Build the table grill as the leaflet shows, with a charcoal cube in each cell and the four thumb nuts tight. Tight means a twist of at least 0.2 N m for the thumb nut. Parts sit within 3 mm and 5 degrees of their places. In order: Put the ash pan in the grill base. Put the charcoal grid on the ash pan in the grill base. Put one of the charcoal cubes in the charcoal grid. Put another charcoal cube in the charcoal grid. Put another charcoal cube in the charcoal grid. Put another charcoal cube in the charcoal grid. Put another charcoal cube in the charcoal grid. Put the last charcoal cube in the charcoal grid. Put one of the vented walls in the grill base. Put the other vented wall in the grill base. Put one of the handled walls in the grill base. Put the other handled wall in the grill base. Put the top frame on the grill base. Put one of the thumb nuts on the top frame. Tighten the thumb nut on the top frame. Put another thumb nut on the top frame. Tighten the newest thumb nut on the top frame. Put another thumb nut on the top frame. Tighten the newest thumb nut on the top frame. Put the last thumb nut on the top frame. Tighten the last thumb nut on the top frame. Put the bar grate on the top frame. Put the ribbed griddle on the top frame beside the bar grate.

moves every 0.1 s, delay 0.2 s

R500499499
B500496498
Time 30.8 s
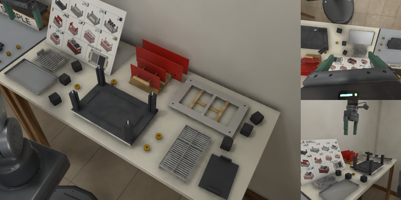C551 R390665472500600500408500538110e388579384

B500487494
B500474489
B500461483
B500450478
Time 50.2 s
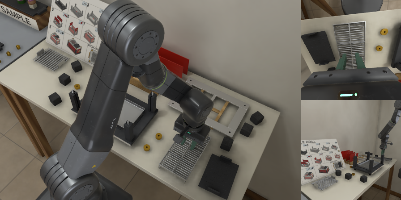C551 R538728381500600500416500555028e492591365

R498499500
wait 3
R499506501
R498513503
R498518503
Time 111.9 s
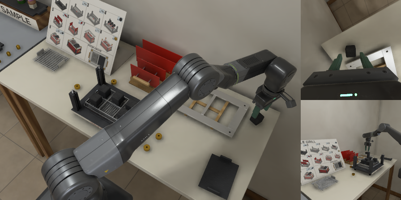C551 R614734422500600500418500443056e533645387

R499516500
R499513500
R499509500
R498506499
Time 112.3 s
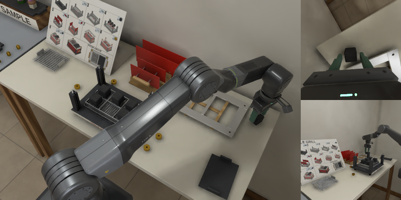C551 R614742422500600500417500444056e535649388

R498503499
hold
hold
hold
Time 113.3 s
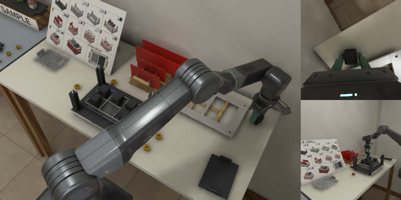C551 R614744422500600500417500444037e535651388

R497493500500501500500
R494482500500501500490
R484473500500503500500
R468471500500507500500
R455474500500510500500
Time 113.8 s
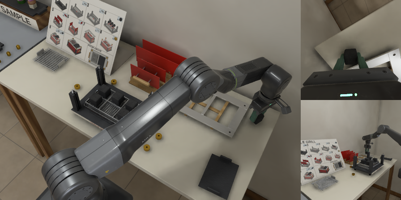C551 R613740422500600500417500445037e533644387

R449477500500511500500
R447480500500512500500
R446480501500512500500
R446480501499511501500
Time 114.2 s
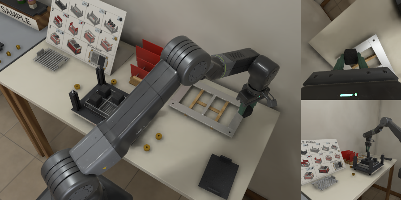C551 R594729422500600501409500458037e519622386

R446480500499511501500
R447480500500512500500
R447480500500512500500
R446480500500512501500
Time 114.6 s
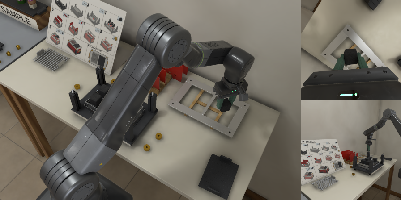C551 R574722422500600500404500472037e508610384

R446480501500512501500
R447480501500511500500
R447481500500511500500
R447481500500512501500
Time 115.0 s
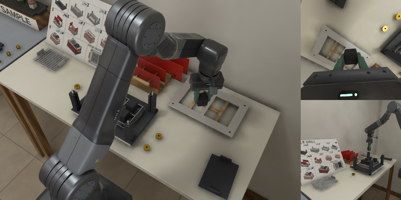C551 R550714422500600500400500491037e492597379

R447480500500512501500
R447482500500512501500
R446485500500512500500
R445490500500512500500
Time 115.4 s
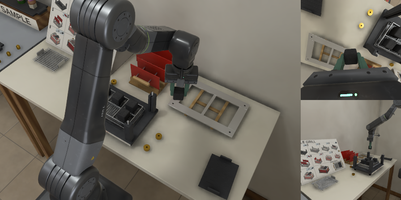C551 R525705423501600500401500511037e473586370

R444495500500512501500
R444502500500512501500
R446510500500512501500
R448517500500512501500
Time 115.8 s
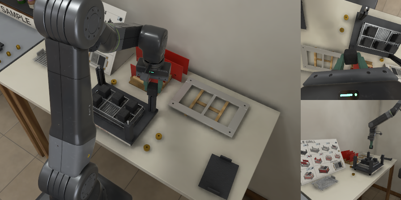C551 R501701423501600500404501529037e461582364

R450523501501511500500
R454527501501510500500
R458528500500510501500
R467527500500508501500
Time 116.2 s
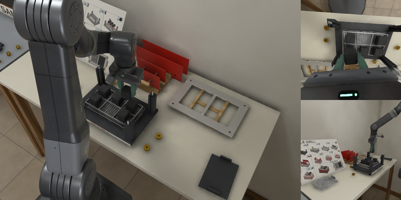C551 R478710423501600500411501545037e453583367

R478526501500505501500
R487523500500503501500
R494517499
R498509499
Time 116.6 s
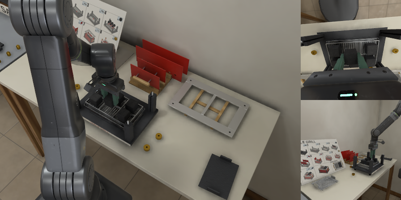C551 R465722423500600500416500554037e449586376

R499503499
R500500499
hold
hold
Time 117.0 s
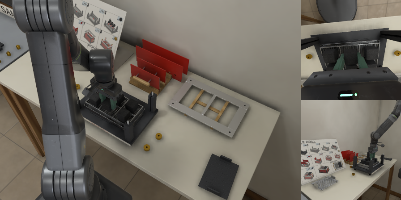C551 R464725423500600500416500554037e449587378

hold
hold
R501500499
hold
R501500499
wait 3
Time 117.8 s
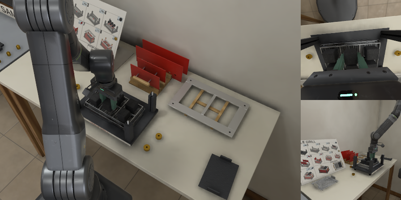C551 R465726423500600500416500554037e449587378

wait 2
R501505499
R501510498
R501510499
R500506499
hold
R500500499
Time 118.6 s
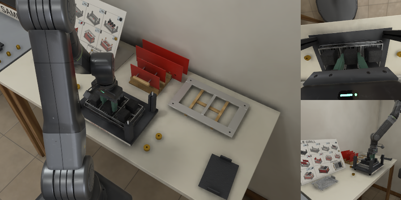C551 R465729423500600500416500554037e449589382

hold
hold
R500500499500500500515
hold
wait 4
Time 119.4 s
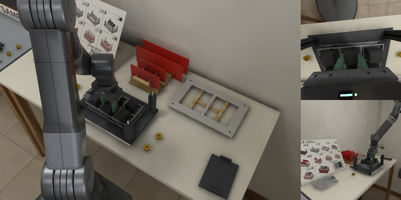C551 R465730423500600500416500554042e449589382

R500493499
R500481499
R503469502501498500500
R507461507500494500500
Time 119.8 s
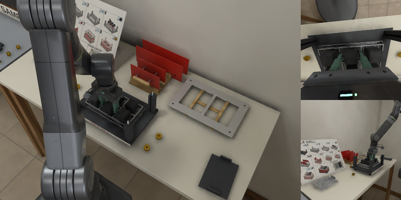C551 R465729423500600500416500554052e449589381

R516466518500487500500
R527482532500478500500
R535495541500472500500
R537500543500470500500
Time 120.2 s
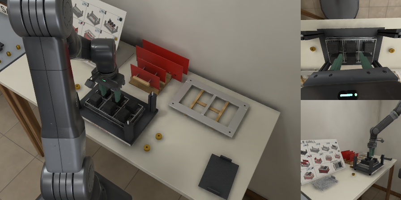C551 R470713429500600500409500542052e452585373

R536500542500470499500
R536500541500470499500
R536500542501470500500
R536500542501471500500
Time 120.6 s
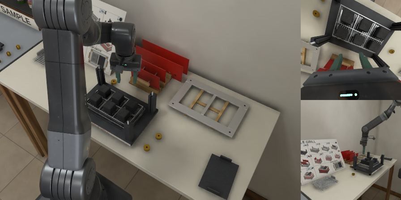C551 R483713446500600500400500504052e458591384

R536500541501471500500
R536499541501470500500
R534499540501471499500
R532500537500473499500
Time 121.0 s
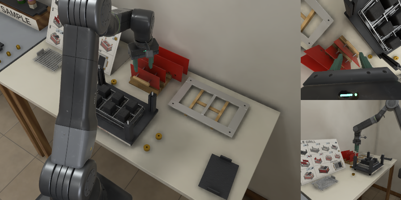C551 R501713467499600500411499455052e468604400

R528500532500476500500
R523499526501481500500
R517499519501486499500
R511499513501490499500
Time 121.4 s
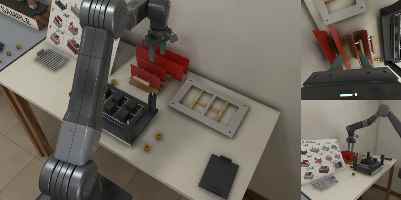C551 R513714481499600499432499427052e474613408

R506499507501494500500
R503499502
hold
hold
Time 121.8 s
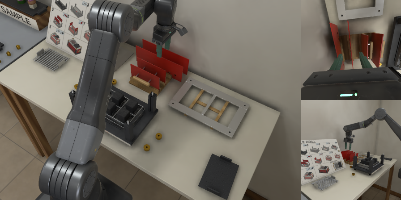C551 R519713488500600500445500417052e477620413

hold
R501506498500500500478
R502513498
R502519498
R501521498
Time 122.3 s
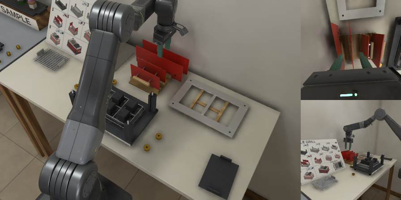C551 R519715488500600500445500417052e478621413

R500520498
R500516499
R500512499
R500507499
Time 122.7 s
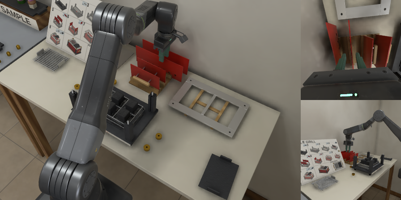C551 R520723487500600500445500417030e478623415

hold
R500500498
hold
R500499499
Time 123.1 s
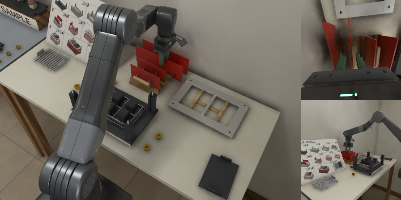C551 R520727487500600500445500417030e479625416

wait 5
R500499499500500500470
hold
hold
hold
hold
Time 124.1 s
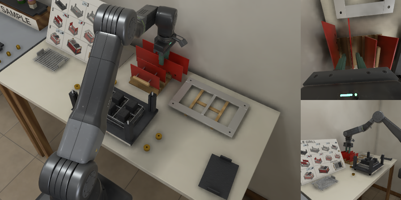C551 R520727487500600500445500417020e479625416

hold
R500493499
R500481499
R499465498
